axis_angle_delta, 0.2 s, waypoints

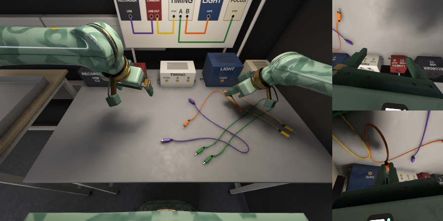R 555 -274 85, 43 32 -85, -61 80 -1, 10. L 496 112 158, 41 -10 -90, 26 97 1, 110. Base. Head 0 52. Camera 162 0 463, 61 0 -79, 0 -100 0

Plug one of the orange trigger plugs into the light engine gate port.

right position: 2.1 -2.5 -0.1; rotation: -0.03 0.00 -1.00 16.0; gripper: 0.0
left position: 0.0 0.0 0.0
base: 0.0 0.0 0.0
